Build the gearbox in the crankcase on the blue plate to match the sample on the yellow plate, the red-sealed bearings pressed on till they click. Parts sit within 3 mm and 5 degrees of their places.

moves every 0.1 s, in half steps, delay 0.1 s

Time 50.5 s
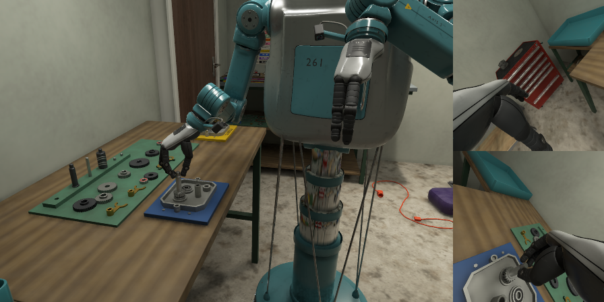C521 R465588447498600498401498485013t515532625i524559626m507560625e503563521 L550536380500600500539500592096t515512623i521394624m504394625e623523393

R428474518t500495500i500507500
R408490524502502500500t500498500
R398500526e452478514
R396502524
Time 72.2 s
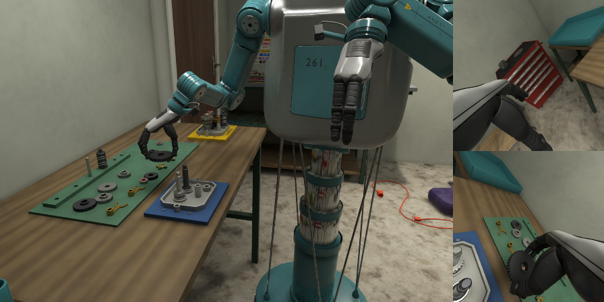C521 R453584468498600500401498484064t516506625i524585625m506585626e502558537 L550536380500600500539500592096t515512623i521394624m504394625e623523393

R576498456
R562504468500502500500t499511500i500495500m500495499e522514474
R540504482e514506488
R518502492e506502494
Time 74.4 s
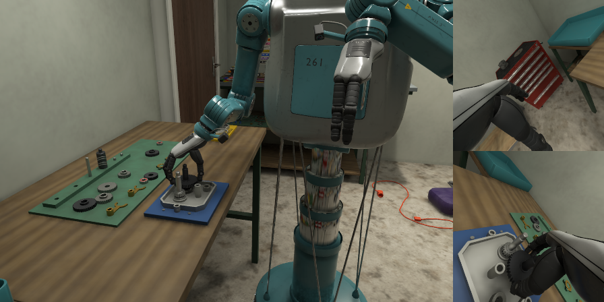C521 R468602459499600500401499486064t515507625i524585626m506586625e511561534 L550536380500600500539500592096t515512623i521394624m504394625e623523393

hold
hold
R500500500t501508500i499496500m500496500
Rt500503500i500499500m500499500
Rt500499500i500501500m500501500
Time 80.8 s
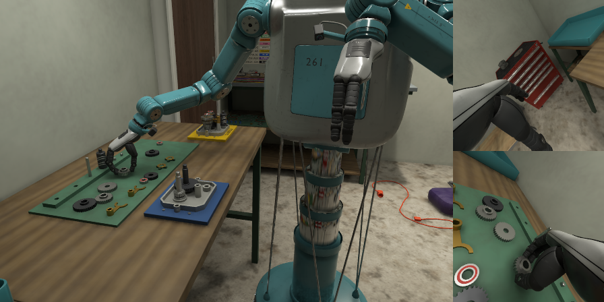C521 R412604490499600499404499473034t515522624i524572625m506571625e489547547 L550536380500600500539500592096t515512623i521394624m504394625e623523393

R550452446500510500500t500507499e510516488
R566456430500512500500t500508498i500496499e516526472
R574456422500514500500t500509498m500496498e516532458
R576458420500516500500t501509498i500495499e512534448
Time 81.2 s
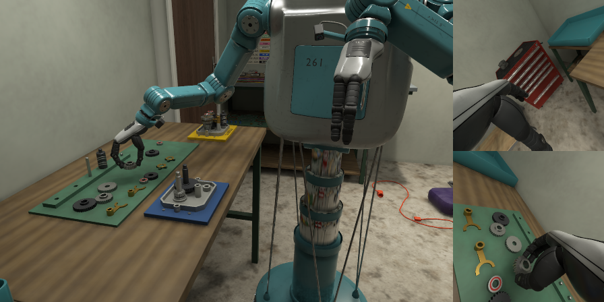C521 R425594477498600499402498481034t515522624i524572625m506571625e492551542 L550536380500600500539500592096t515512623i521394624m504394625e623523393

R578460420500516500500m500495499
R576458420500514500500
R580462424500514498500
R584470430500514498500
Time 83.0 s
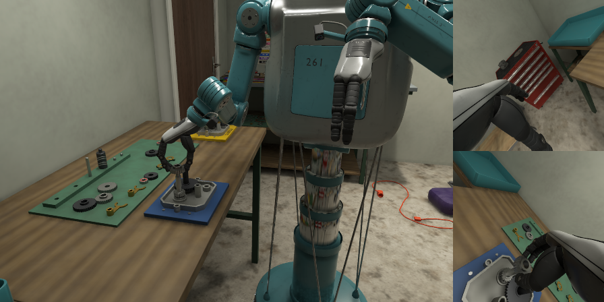C521 R466585447499600500400499504033t516522624i524571625m506570625e504564513 L550536380500600500539500592096t515512623i521394624m504394625e623523393

R500518500
R500522500
R500534500
R500544500
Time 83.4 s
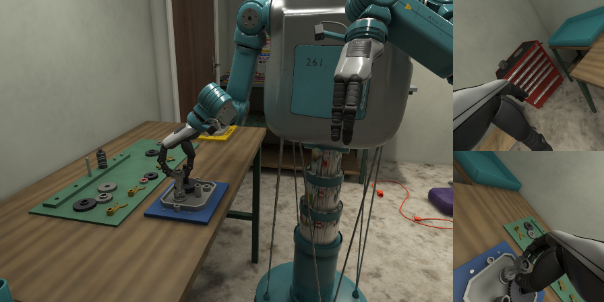C521 R465591447499600500400499504033t515522624i524571625m506570625e506564515 L550536380500600500539500592096t515512623i521394624m504394625e623523393

R500550500
R500548500e504500512
R502532502
hold
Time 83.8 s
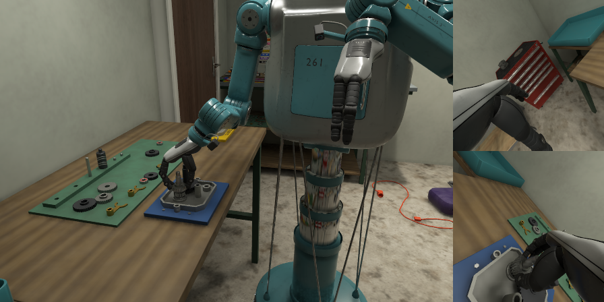C521 R466600447499600500400499504033t516522624i524571625m506570625e507564517 L550536380500600500539500592096t515512623i521394624m504394625e623523393

R500500500
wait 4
R500498498
hold
hold
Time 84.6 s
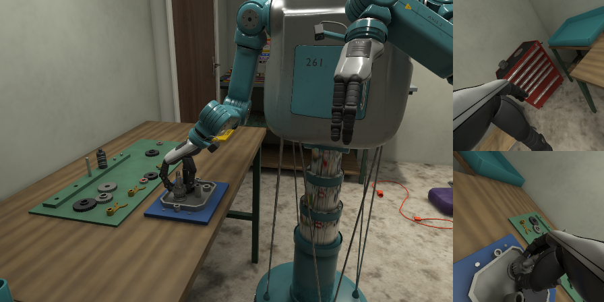C521 R466600447499600500400499504033t516522624i524571625m506570625e507564517 L550536380500600500539500592096t515512623i521394624m504394625e623523393

hold
Rt500504500i499497500m500498499
Rt500499500i500499500m500499500
Ri500501500m500501500
R500496500500498500500t500499500i500502500m500502500
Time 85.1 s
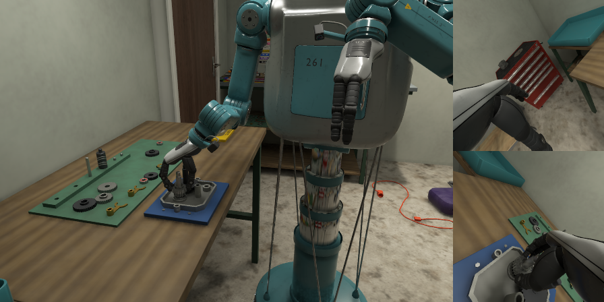C521 R466600447499600500400499504035t515521624i524572625m506571625e507564517 L550536380500600500539500592096t515512623i521394624m504394625e623523393

R500476500t500499500i500503500m500503500
R500454500t500498500i500503500m500503500
R500436500i500502500m500503500
R494432502t500498500
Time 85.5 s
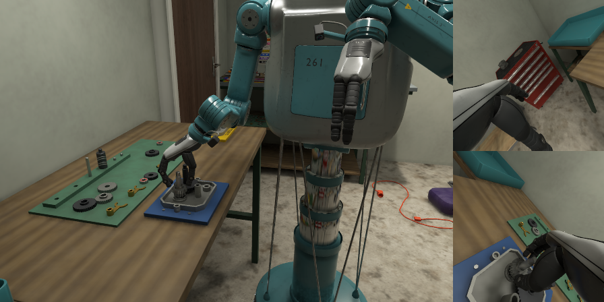C521 R466593447499600500400499503040t515519624i524575625m506574626e506564516 L550536380500600500539500592096t515512623i521394624m504394625e623523393

R470446508
R438468512500502500500e458488498
R412490512
R398508506500502500500
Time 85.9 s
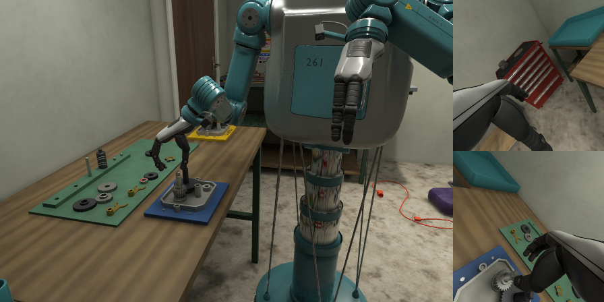C521 R457584449499600500400499504042t515518624i524575625m506575625e498562514 L550536380500600500539500592096t515512623i521394624m504394625e623523393

R396520500
R394526492500502500500
R394528488
R396530488500502502500
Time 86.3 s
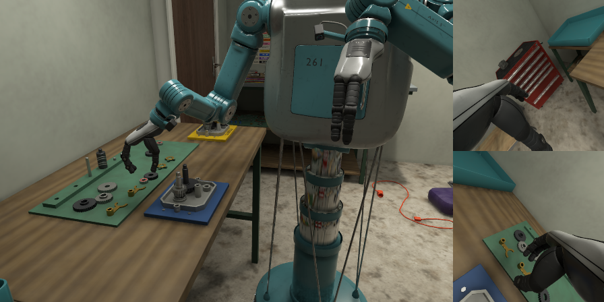C521 R435588448500600500400499505042t515518624i524575625m506575625e489559510 L550536380500600500539500592096t515512623i521394624m504394625e623523393

R396530488
R396530488498502502500e452472466
R400528488498502502500e452468462
R406526490500502502500e456466458
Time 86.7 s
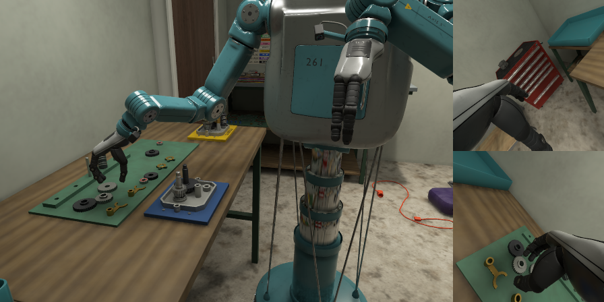C521 R414594446499600500400499506042t515518624i524576625m506575625e480553503 L550536380500600500539500592096t515512623i521394624m504394625e623523393

R424522490500502502500
R444516492
R470508496
hold
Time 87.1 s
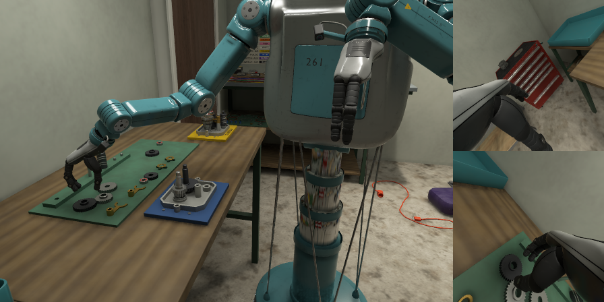C521 R399598444499600500400499508042t515518624i524576625m506575625e474548496 L550536379500600500539500592096t515512623i521394624m504394625e623523393

hold
hold
R500502500
R500506498t500495500i500505500m500505500
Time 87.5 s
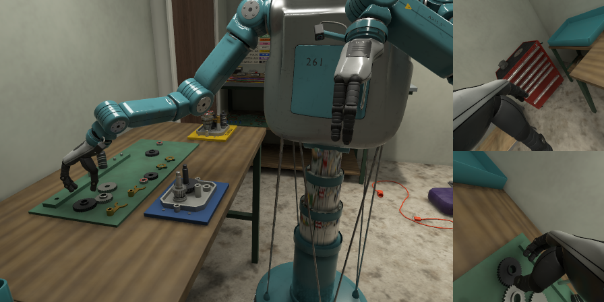C521 R399598444499600500400499507042t515518624i524576625m506575625e474548496 L550536380500600500539500592096t515512623i521394624m504394625e623523393

R500512496t500489500i500511500m500511500
R500518494t500489500i500511500m500511500
R500520494
R500522494
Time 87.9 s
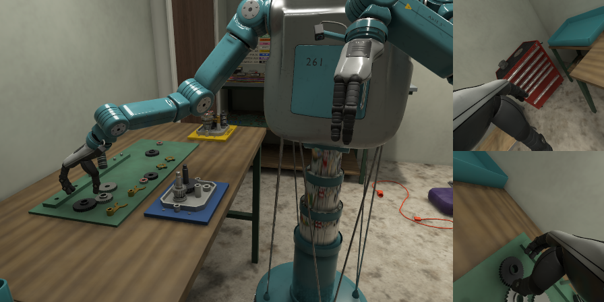C521 R399601443499600500400499507063t515508624i524586625m506586626e474548494 L550536380500600500539500592096t515512623i521394624m504394625e623523393

R500526496
R500530496
R500534498
R500528500
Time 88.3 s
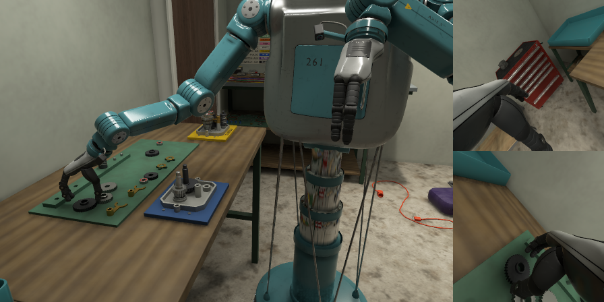C521 R399607442499600500400499507066t515506624i524587625m506587626e475548492 L550536380500600500539500592096t515512623i521394624m504394625e623523393

R500516500
hold
R500500500
hold
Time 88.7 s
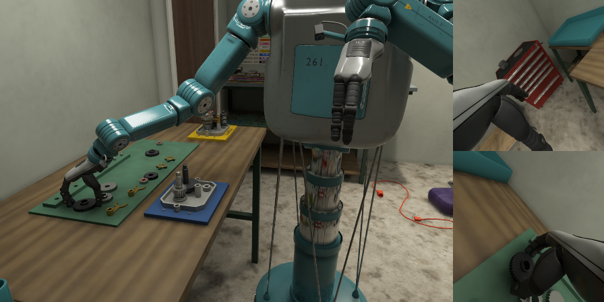C521 R399609442499600500400499507066t515506624i524587625m506587626e475547491 L550536380500600500539500592096t515512623i521394624m504394625e623523393

Rt500504500i500497500m500497500
Rt500506500i500495500m500495500
Rt500506500m500495500
Rt500505500i500495500m500495500
Rt500504500i500495500m500495500
Rt500499500i499500500m500499500
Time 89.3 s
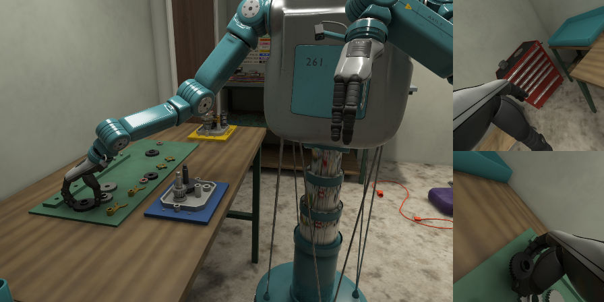C521 R399609442499600500400499507056t515510624i524582625m506582626e475547491 L550536380500600500539500592096t515512623i521394624m504394625e623523393

Rt500504500i499499500m500499499
Rt500509500i499497500m500497499
R500498500t501512499i500495500m500495499
R500482500
R502464502t501511499i500494499m500494499
R520452508t500510499
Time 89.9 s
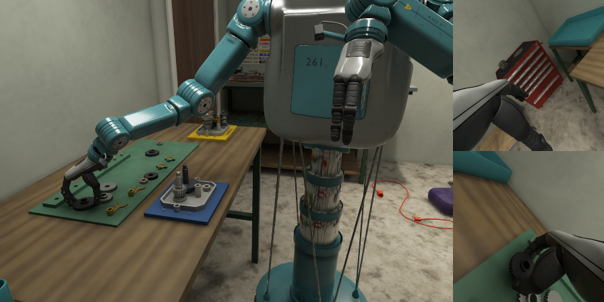C521 R399606442499600500400499508054t515513624i524581626m506581625e475548493 L550536379500600500539500592096t515512623i521394624m504394625e623523393

R544450516500496500500
R568456526500494500500
R584460532500492500500
R594464534500492498500
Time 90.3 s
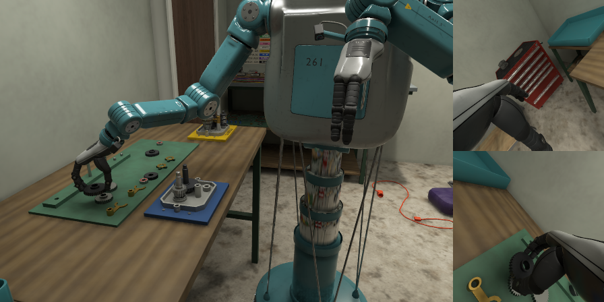C521 R411597447498600500400498504054t515512624i524581625m506581625e481554505 L550536380500600500539500592096t515512623i521394624m504394625e623523393

R596464534500492498500e536520572
R596464536500490498500e536516568
R594464536502490498500e538512562
R594464534502492498500e540510554
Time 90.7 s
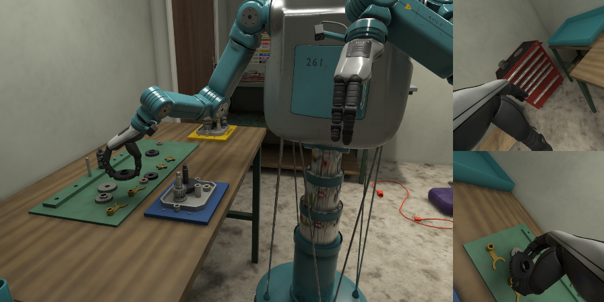C521 R431589454498600499400498497054t515512624i524581625m506581625e489558520 L550536380500600500539500592096t515512623i521394624m504394625e623523393

R596466530500492498500e540506550
R598474524500492498500e542508542
R600482516500492500500e542508532
R598492506502492500500e542508522
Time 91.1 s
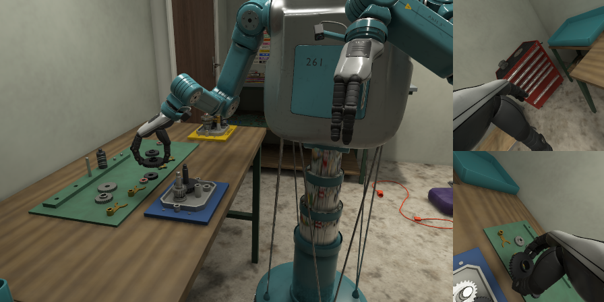C521 R451584460498600499400498491054t515512624i524581625m506581625e498559529 L550536380500600500539500592096t515512623i521394624m504394625e623523393

R592498498502492498500e540508514
R576502494500494498500e532506506
R556506494
R530504496
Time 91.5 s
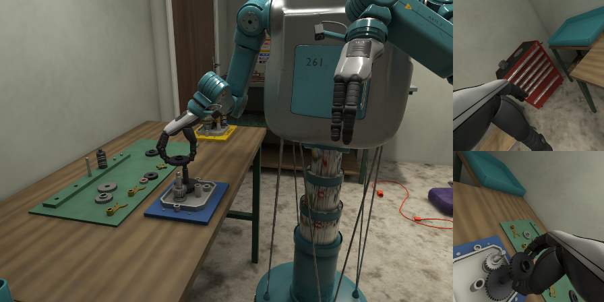C521 R466584459498600499401498487054t515512624i524581625m506581625e504560531 L550536380500600500539500592096t515512623i521394624m504394625e623523393

hold
hold
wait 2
R500502500
R500504500
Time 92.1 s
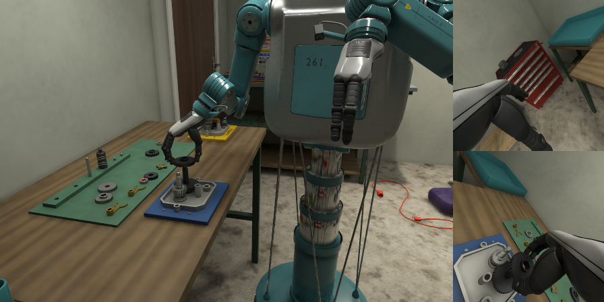C521 R468584459499600499401499487054t515512624i524581625m506581625e505561531 L550536380500600500539500592096t515512623i521394624m504394625e623523393

R502510500
R502516500
R500518500
R500520500
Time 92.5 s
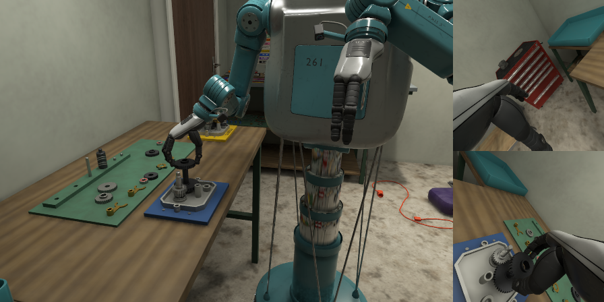C521 R469587459499600500401499487054t515512624i524581625m506581625e507561532 L550536380500600500539500592096t515512623i521394624m504394625e623523393

R500532500
R500544500
R500550500
R500548500
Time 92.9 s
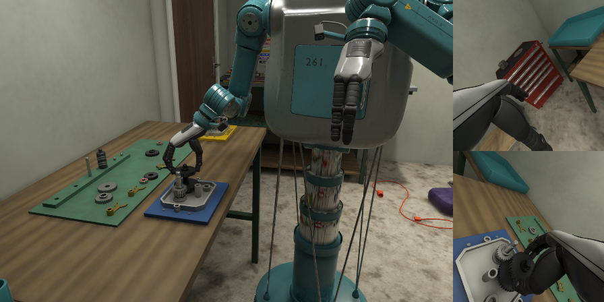C521 R468595459499600500401499487054t515512624i524581625m506581625e509561533 L550536380500600500539500592096t515512623i521394624m504394625e623523393

R500532500
hold
hold
R500500500500498500500t500508499i499496500m500496499
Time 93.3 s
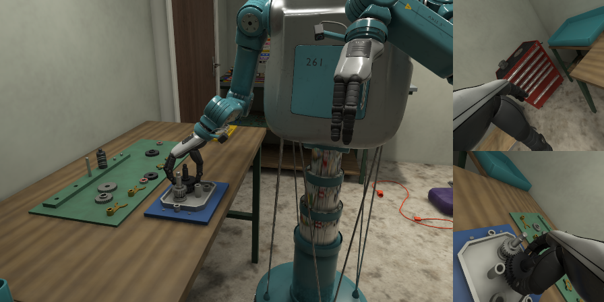C521 R468600459499600499401499487054t515512624i524581625m506581625e510561534 L550536380500600500539500592096t515512623i521394624m504394625e623523393

Rt500503500i500499500m500499500
Rt500499500i500501500m500501500
R500496500t500499500i500501500m500501500
R500474500500498500500t500498500i500502500m500502500e488498500
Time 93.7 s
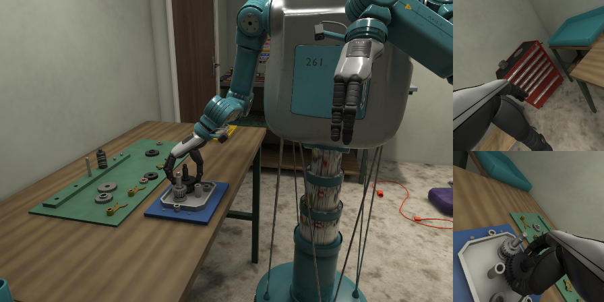C521 R468600459499600500401499486057t515510624i524582625m506582625e510560534 L550536380500600500539500592096t515512623i521394624m504394625e623523393

R500450500t500498500i500502500m500502500e482498496
R500432500t500497500i500503500m500503500e482500488
R494428502t500498500e480502482
R462444510e468496490
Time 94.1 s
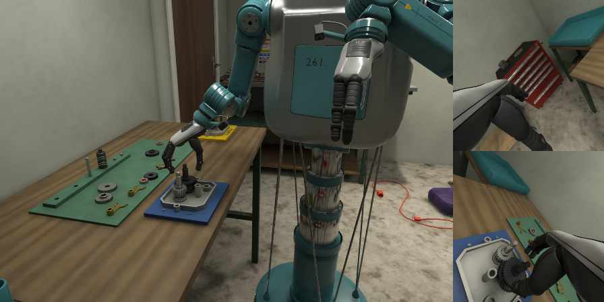C521 R468587459499600499401499486062t515508624i524585625m506585625e506560533 L550536380500600500539500592096t515512623i521394624m504394625e623523393

R426470520e458488504
R402488528e456480514
R392498532e456478518
R390504534e458476518
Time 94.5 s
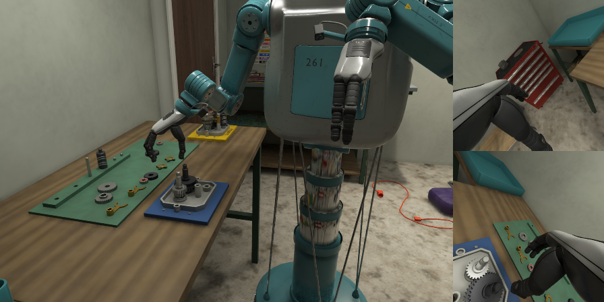C521 R450584464499600500401499485062t515508624i524585625m506585625e497557535 L550536380500600500539500592096t515512623i521394624m504394625e623523393

R390506534e458476514
R390506536500502502500e458476510
R390504536e458476506
R390504534
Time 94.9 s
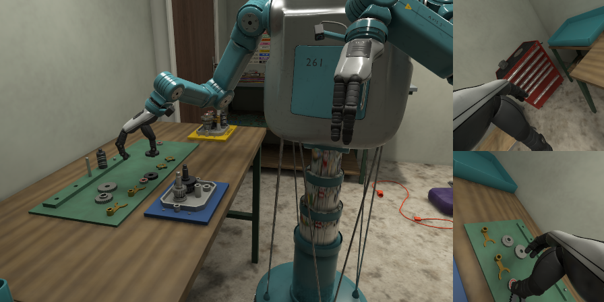C521 R427585471499600500401499486062t515508624i524585625m506585625e488552537 L550536380500600500539500592096t515512623i521394624m504394625e623523393

R390504534
R390506536
R392506536
R394506534
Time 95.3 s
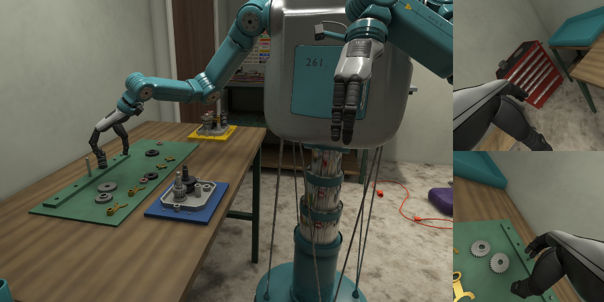C521 R407586477499600500401499486063t515508624i524585625m506585625e481548536 L550536380500600500539500592096t515512623i521394624m504394625e623523393

R400506530
R418504526
R440504520
R468502510
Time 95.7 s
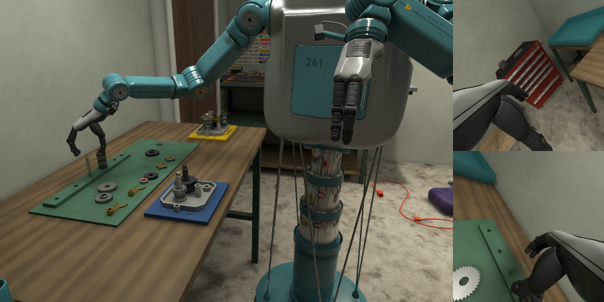C521 R386587484499600499401499486063t515508624i524585625m506585625e470541531 L550536380500600500539500592096t515512623i521394624m504394625e623523393

R490502504
hold
hold
hold
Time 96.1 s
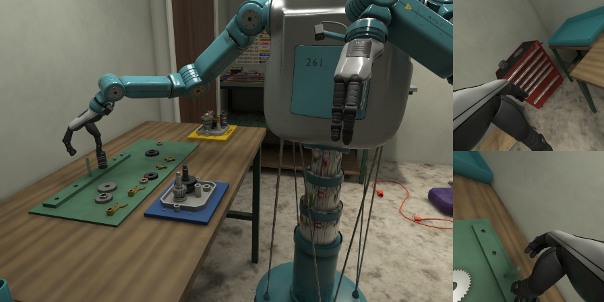C521 R385587484498600500401498486063t515508624i524585625m506585625e470541530 L550536380500600500539500592096t515512623i521394624m504394625e623523393

hold
hold
R500502498
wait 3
R500516500t500506500i500494500m500494500
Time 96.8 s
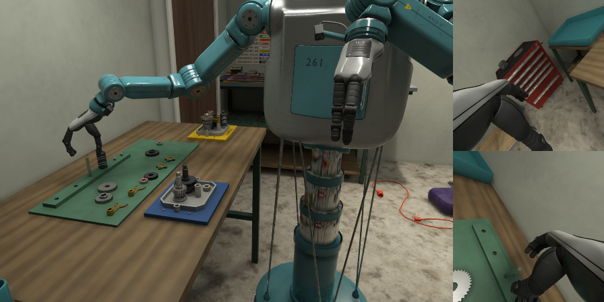C521 R385587484498600500401498486063t515508624i524585625m506585625e470541530 L550536380500600500539500592096t515512623i521394624m504394625e623523393

R500532500t500512500i500488500m500489500
R500540500t500512500i500488500m500488500
R500534500500502500500t500511500i500488500m500488500
R502522500t500510500i500489500m500489500
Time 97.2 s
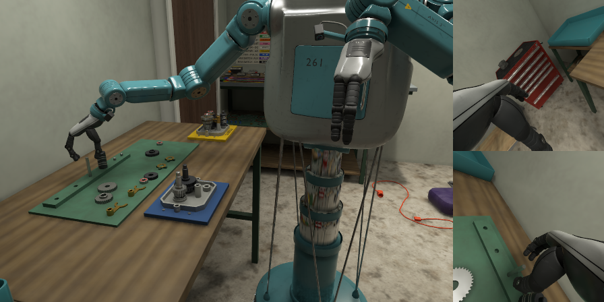C521 R385593484499600500401499486040t515519624i524573625m506574625e471543528 L550536380500600500539500592096t515512623i521394624m504394625e623523393

Rt500509500i500495500m500495500
Rt500503500i499496500m500496500
Ri499499500m500499500
Rt501506498i499495499m500495499
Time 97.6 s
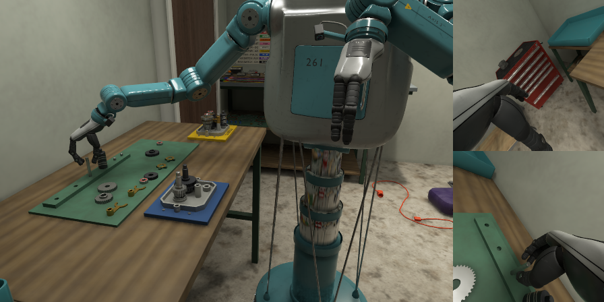C521 R385595484499600500401499487023t515527625i524565625m506565625e471543528 L550536380500600500539500592096t515512623i521394624m504394625e623523393

Rt500502500i500499500m500499500
Rt500506499i500498500m500497499
R498498502t499499501i501502501m500501501
Rm500501500
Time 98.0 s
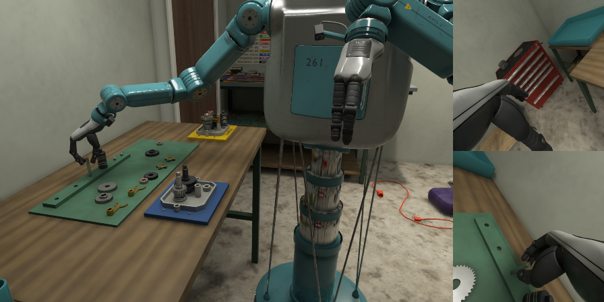C521 R385595484499600500401499487016t515532624i524563625m506563625e471543528 L550536380500600500539500592096t515512623i521394624m504394625e623523393

Ri500501500
Rt500499500m500501500
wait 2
Rt500505500i500495500m500495500
hold
Rt500505500i500495500m500495500
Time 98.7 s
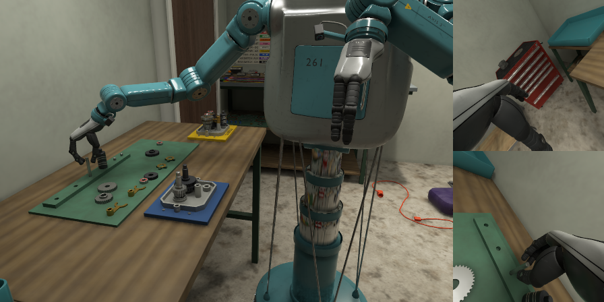C521 R385595484499600500401499487015t515532624i524562626m507562625e471543528 L550536380500600500539500592096t515512623i521394624m504394625e623523393

Rt500505500i500495500m500495500
Rt500505500i500495500m500495500
Rt500505500i500494500m500495500
Rt500501500i500494500m500495500
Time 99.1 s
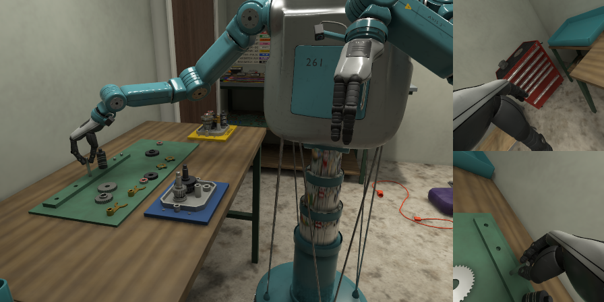C521 R385595484499600500401499487004t515537625i524556626m507556626e471543528 L550536380500600500539500592096t515512623i521394624m504394625e623523393

Rt500503499i500498499m500499499
Rt501508497i499497498m500498498
Rt501509497i499499498
R502490500t501509498i499496499m499496499
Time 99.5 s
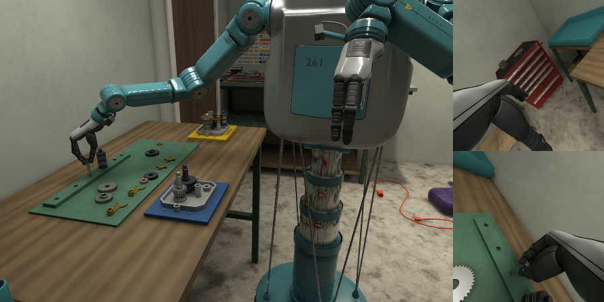C521 R385595484499600500401499487001t515538624i524554626m507554625e471543528 L550536380500600500539500592096t515512623i521394624m504394625e623523393

R502470500t501507498i499495498
R516458494e498490520
R542460482
R572472470
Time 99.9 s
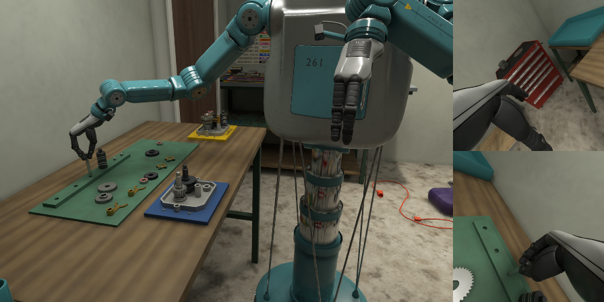C521 R387589484498600500401498487000t516540624i524554625m506553625e472542532 L550536380500600500539500592096t515512623i521394624m504394625e623523393

R594484462
R604488458
R608490456
R608490456
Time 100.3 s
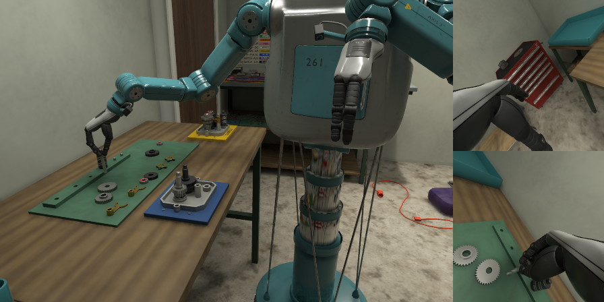C521 R407585476498600499401498487000t516540624i524554625m506553625e480548535 L550536380500600500539500592096t515512623i521394624m504394625e623523393

R608492454
R608490454e532522492
R608490454
R606490456
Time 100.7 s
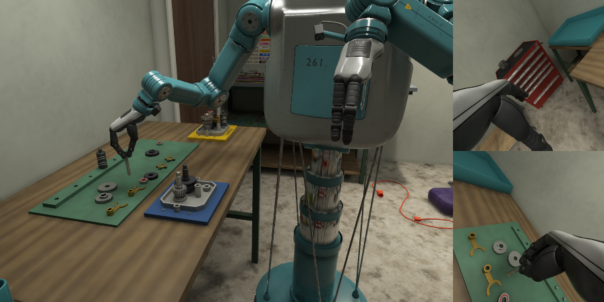C521 R429583467498600500401498487000t516540624i524554625m506553625e488553533 L550536380500600500539500592096t515512623i521394624m504394625e623523393

R602490458
R590492462
R570494470
R546496482e508508486
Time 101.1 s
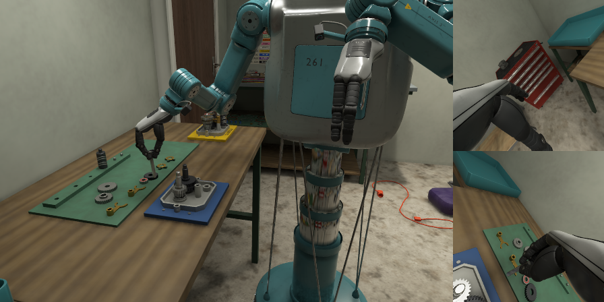C521 R449581459498600500401498487000t516540624i524554625m506553625e494558528 L550536380500600500539500592096t515512623i521394624m504394625e623523393

R520498492
hold
hold
R500500500
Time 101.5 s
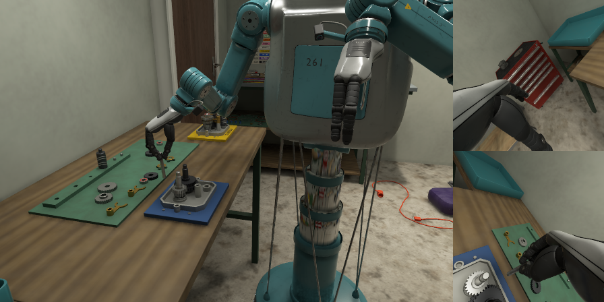C521 R453581457498600500401498487000t516540624i524554625m506553625e494558528 L550536380500600500539500592096t515512623i521394624m504394625e623523393

R504500498
R522500494
R542502488502500502500
R560502482502500506500
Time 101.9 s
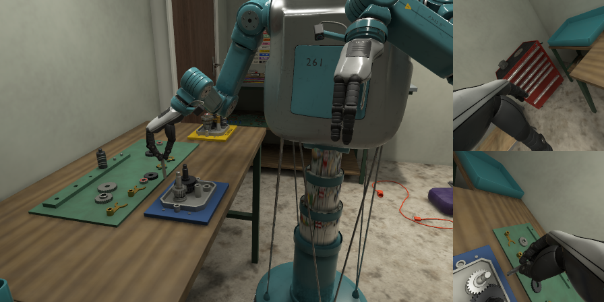C521 R456581456498600500401498487000t516540624i525554625m506553625e496559527 L550536380500600500539500592096t515512623i521394624m504394625e623523393

R570502480502500506500
R574502480502500506500
R572502482502500506500
R562502484502500504500e552516478
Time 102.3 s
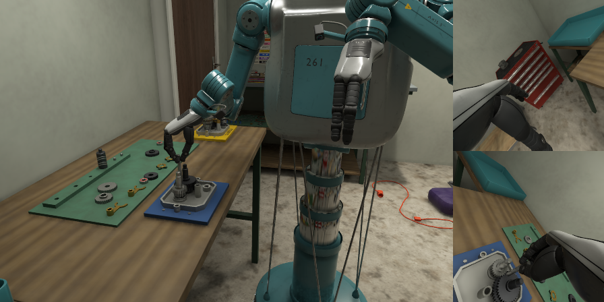C521 R470581452494600501401494487000t516540624i525554625m506553625e502562523 L550536380500600500539500592096t515512623i521394624m504394625e623523393

R552504486502500502500e560516480
R532508490e542510488
R514512496e518504500
R502510500
